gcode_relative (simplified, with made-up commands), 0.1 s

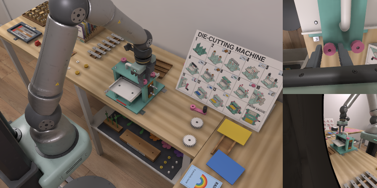R 459 -92 145, 0 0 -100, 100 1 0, 33. Camera -168 -634 981, 50 45 -74, 63 -78 -5

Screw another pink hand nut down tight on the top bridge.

G91 G1 X0.0 Y0.0 Z0.0 A0.0 B0.1 C-8.3 S21.4
